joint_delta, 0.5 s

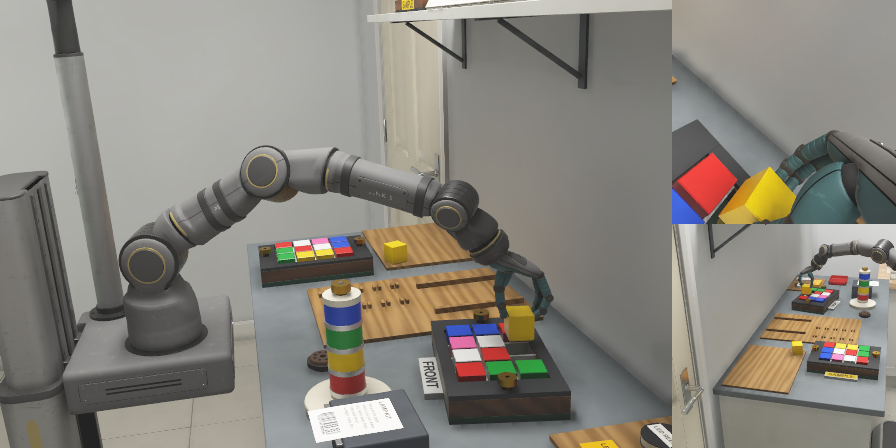R joints 9 52 -26 56 39 42 -32, 654 -211 1017, 0 -1 -100, 98 -17 0, 36, tips 13 12 105, 18 60 105, 4 60 105. Torso joints 593. Base. Camera 223 -1204 1493, 13 95 -28, 99 -16 -7

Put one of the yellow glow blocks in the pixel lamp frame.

R507519523529512452471485t502515498i500492499m500493498 B500500500
